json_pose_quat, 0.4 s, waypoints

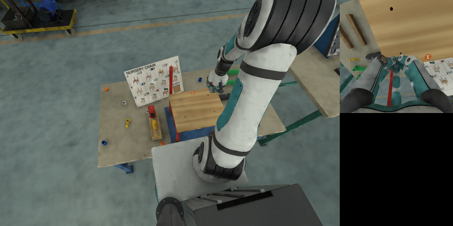R 465 -188 336, 0 -1 -100, 92 38 0, 0, tips 0 -8 146, 8 -2 145, 4 6 146, -5 7 145, -8 -3 146. Base. Head -12 62. Camera 4 173 1033, 46 -10 -88, -21 -98 0
{"arm": {"position": [0.465, -0.188, 0.336], "rotation": [0.003, 0.555, 0.832, -0.004], "gripper": 0.000, "thumb": [0.000, -0.008, 0.146], "index": [0.008, -0.002, 0.145], "middle": [0.004, 0.006, 0.146], "ring": [-0.005, 0.007, 0.145], "little": [-0.008, -0.003, 0.146]}, "base": [0.000, 0.000, 0.000], "head": [-0.210, 1.082]}

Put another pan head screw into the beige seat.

{"arm": {"position": [0.472, -0.172, 0.325], "rotation": [0.001, 0.553, 0.833, -0.002], "thumb": [0.000, -0.002, 0.142], "index": [0.002, 0.000, 0.141], "middle": [-0.001, -0.001, 0.141], "ring": [-0.001, 0.002, 0.141], "little": [0.000, 0.000, 0.141]}, "head": [-0.208, 1.082]}
